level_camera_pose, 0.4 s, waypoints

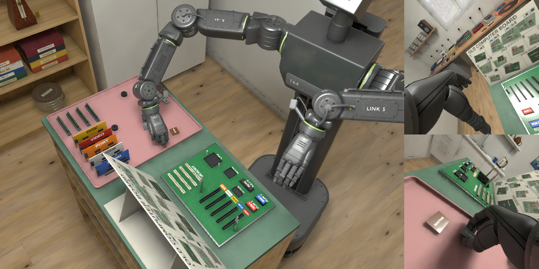R -99 1185 927, 0 100 0, 49 0 -87, 14, tips 13 24 105, 20 51 105, 5 51 106, -8 34 53, -18 33 48. L 264 871 597, 0 100 0, 61 0 79, 81, tips 13 10 103, 18 -89 104, 3 -90 105, -11 -90 102, -24 -88 86. Base. Camera 1202, 3 78 63, 100 -4 0
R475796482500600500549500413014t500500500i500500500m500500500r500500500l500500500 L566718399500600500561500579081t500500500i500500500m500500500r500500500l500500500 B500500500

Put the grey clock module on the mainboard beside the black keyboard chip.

R477792480500600500549500413000t501507498i500496499m500496499r500501498l500500498
